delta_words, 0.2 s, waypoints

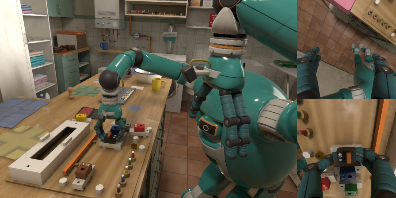R -128 428 665, 0 100 0, -98 0 18, 42, tips 0 -30 145, 12 29 146, -12 29 146. L 137 193 347, 0 100 0, -30 0 95, 126, tips 0 75 145, 12 -74 147, -12 -74 147. Base. Camera 485, 2 36 93, 100 -5 0

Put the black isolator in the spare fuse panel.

R down 3 tipaway 0 close 18t500524492i500481495m500481495 L tipaway 0 B500500500
